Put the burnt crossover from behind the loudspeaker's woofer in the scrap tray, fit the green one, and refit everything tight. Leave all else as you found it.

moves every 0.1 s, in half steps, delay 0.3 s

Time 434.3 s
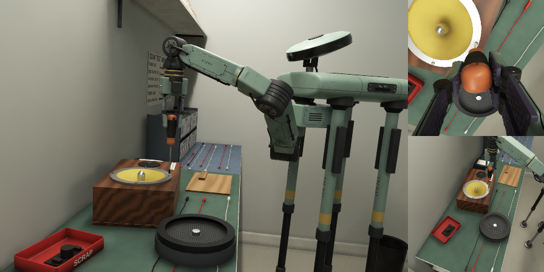C508 R474532540500600500584500555031e555506519

R500500494498378499500e499502498
R500500494500376500500e501502498
R502500494500380500500e504500499
R503500495500378500500e504498501
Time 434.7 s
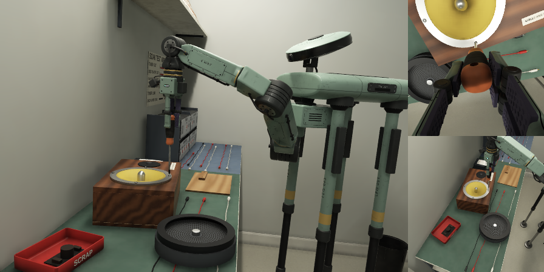C508 R473532539500600500513500599031e554506520

R503498495500378500500e508494502
R505500495500380500500e505502497
R507500498500380500500e507498498
R506502500500386500500e502506494
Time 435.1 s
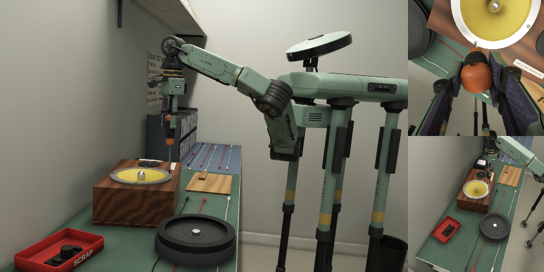C508 R474532537500600500433500574031e555506520

R504506499500426500500
R500512500500476500500
R496510499500542500500
R496504501500592500500
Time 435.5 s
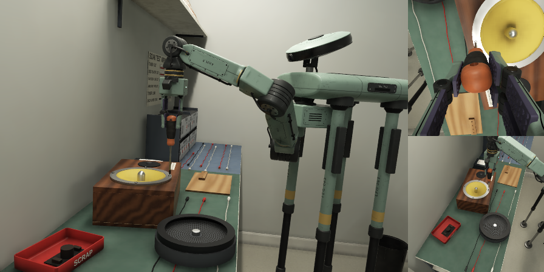C508 R475533537500600500400500504031e556507518

R493504502500616500500
R495504503500622500500
R495504503500622500500e481526493
R497504503500624500500e489516495
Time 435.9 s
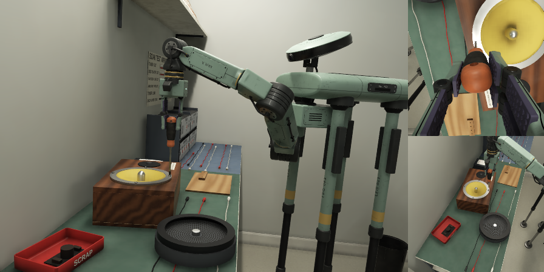C508 R474534537500600500408500539031e553511517

R497504503500622500500e494508498
R498504506500624500500e498504499
R499504504500624500500e500502500
R501504504500626500500e502502499
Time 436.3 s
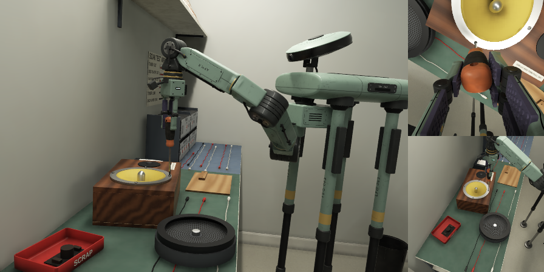C508 R473534538500600500458500591031e550514516

R501504504500626500500e503502497
R503504505499624502500e503502497
R503504503500624500500e505502497
R504504501500624500500e505502497
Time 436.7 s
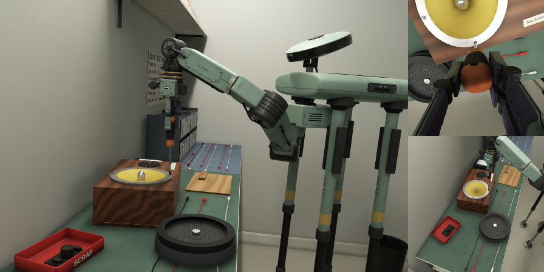C508 R474534539500600500541500591031e550514516

R502504501500622500500e507502496
R504504499499624502500e505502495
R502504499501624502500e507502496
R503504497502622501500e507502496
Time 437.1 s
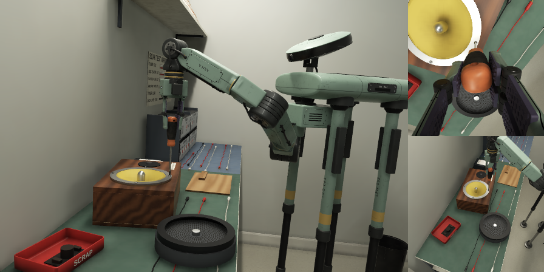C508 R475534540500600500598500518031e551514516

R501504496502622501500e505502497
R503504497501624502500e507502496
R501504496501624502500e505502495
R501504496502614501500e505502497
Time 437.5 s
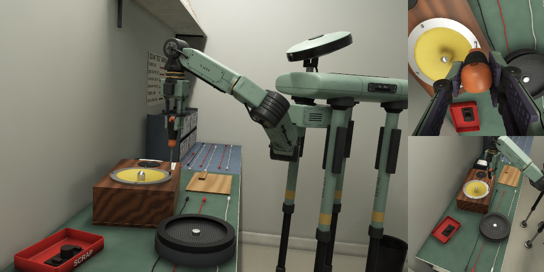C508 R476534539501600500578499437031e552514515

R499504498502576501500
hold
hold
R498504501502502501500
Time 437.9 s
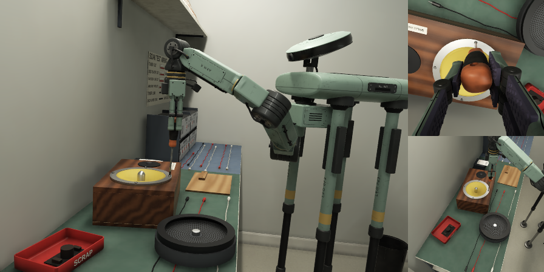C508 R476534538500600500508500400031e552514515

hold
hold
R499496502e504492501
R499488502502492501500e507484506
R499488504502454501500e512474509
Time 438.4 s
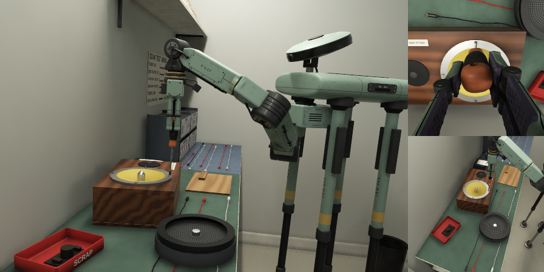C508 R476534538501600500502500400031e552515515

R501494504500408500500e517468513
R499498504500382500500
R497500505500380500500e513476512
R495500505500382500500e506484510
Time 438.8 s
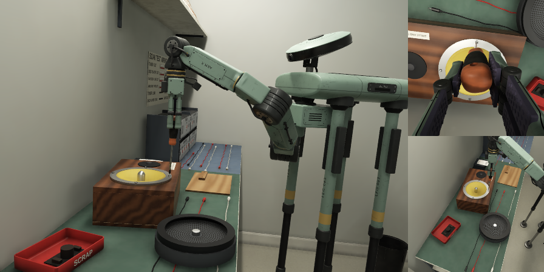C508 R476532539500600500533500406031e554510517

R495500505500378500500e497498503
R493498502499380502500e497496503
R494500500500380500500e496502501
R494500498500378500500e495500503
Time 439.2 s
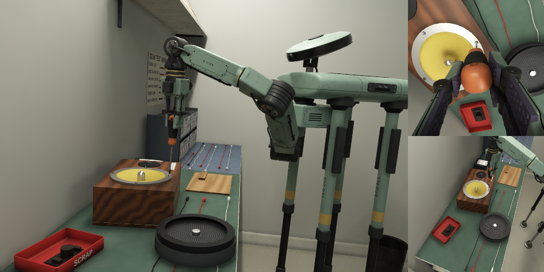C508 R475532540500600500593500463031e556506519

R494500498500378500500e496500501
R495500497500378500500e496502501
R495500495500378500500e499498502
R498500493500380500500e498502499
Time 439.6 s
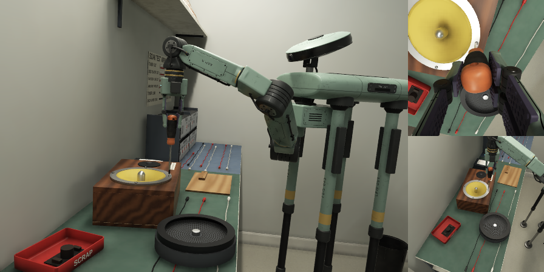C508 R474532540500600500589500546031e555506519

R498498493500380500500e500498500
R500500494500378500500e498502499
R500500494498378499500e503496503
R502500494500378500500e504498501
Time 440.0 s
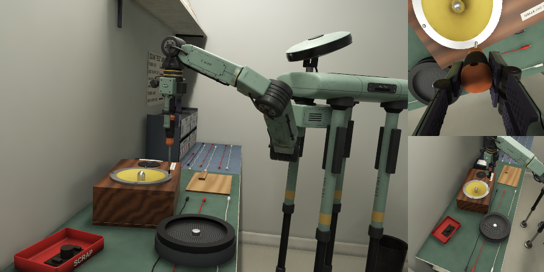C508 R473532539500600500524500597031e554506519

R503498495500380500500e503502497
R505500495500378500500e505500497
R505500497500378500500e503502497
R507500498500378500500e506498500
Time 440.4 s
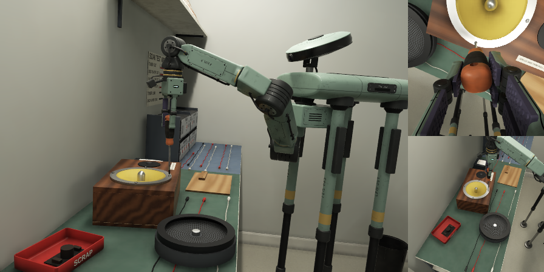C508 R473532537500600500442500582031e555506519

R506502500500386500500e503504497
R504506499500426500500
R500512500500478500500
R498510499500542500500
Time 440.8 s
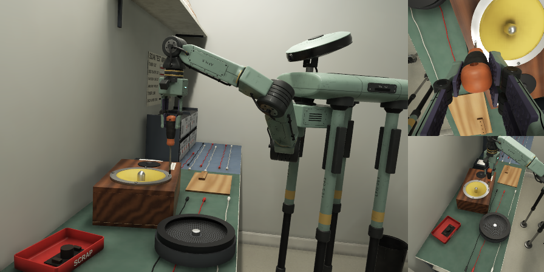C508 R474533537500600500402500521031e556506519

R496504501500590500500
R493504502500618500500
R493504502500622500500
R495504503500624500500e481526493
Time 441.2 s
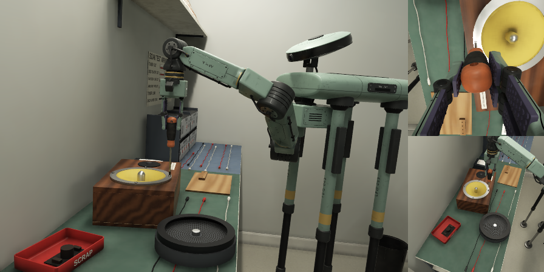C508 R475534537500600500402500519031e556508518

R497504503500622500500e489516495
R499504504500624500500e495508497
R498504506500622500500e499504498
R499504504500622500500e500502500
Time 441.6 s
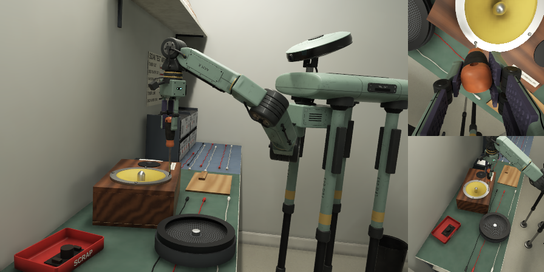C508 R473534538500600500450500586031e551514516

R501504504500624500500e500502500
R501504504500622500500e502502499
R501504504500622500500e503502497
R503504503500622500500e503502497
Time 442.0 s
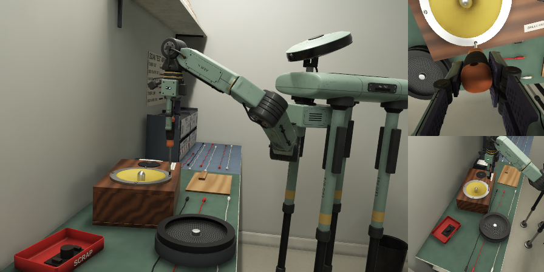C508 R473534539500600500532500595031e550514516

R504504501499624502500e505504495
R504504501499626502500e507504496
R502504499500624500500e505502497
R502504499500624500500e507500498
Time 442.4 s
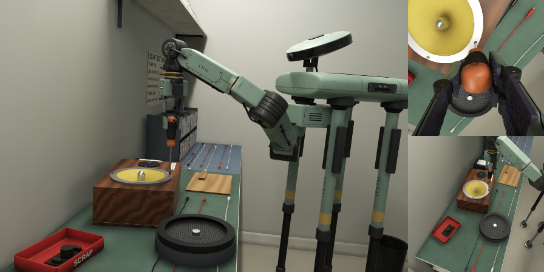C508 R474534540500600500592500539031e550515516

R503504497501622502500e505502495
R503504497501624502500e508502494
R501504496502626501500e507502496
R501504496502624501500e507500498
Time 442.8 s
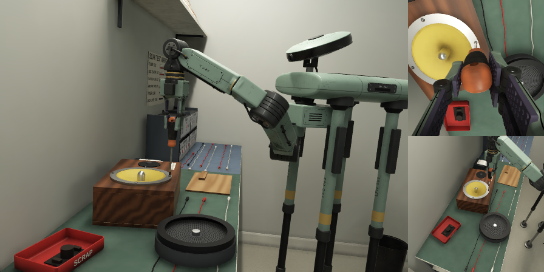C508 R476534539501600500585499447031e551515515

R501504496502616501500e505502497
R501504498502578501500
hold
hold
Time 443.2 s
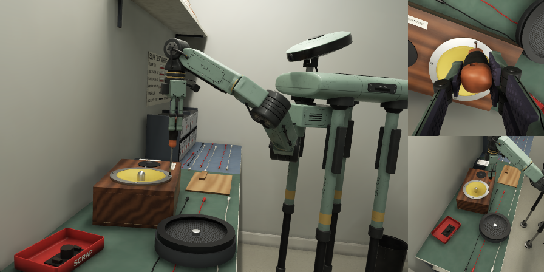C508 R476534538501600500517500401031e552514515

R498504501502502501500
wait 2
R498496501e505492503
R499488502502492501500e507484506
R499488504502454501500e514474510
